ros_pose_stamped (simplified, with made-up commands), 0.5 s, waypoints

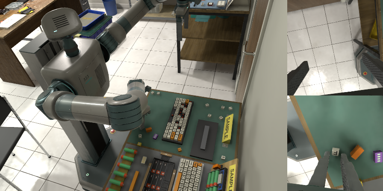R 357 -42 26, -5 -9 -99, 91 -42 0, 26. L 443 506 268, 0 0 -100, 0 -100 0, 128. Base. Camera 768 -665 972, -35 62 -70, 92 38 -13
right_pose: {position: {x: 0.3567, y: -0.0421, z: 0.0264}, orientation: {x: 0.842, y: 0.537, z: -0.044, w: 0.028}}
right_gripper: {position: 0.0261}
left_pose: {position: {x: 0.4432, y: 0.5058, z: 0.2681}, orientation: {x: -1.000, y: 0.000, z: 0.001, w: 0.000}}
left_gripper: {position: 0.1280}
base: {forward: 0.0000, left: 0.0000, turn_left: 0.000}

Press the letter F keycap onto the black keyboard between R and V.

right_pose: {position: {x: 0.3569, y: -0.0421, z: 0.0183}, orientation: {x: 0.841, y: 0.538, z: -0.044, w: 0.027}}
right_gripper: {position: 0.0110}
left_pose: {position: {x: 0.4433, y: 0.5058, z: 0.2680}, orientation: {x: -1.000, y: 0.000, z: 0.002, w: 0.000}}
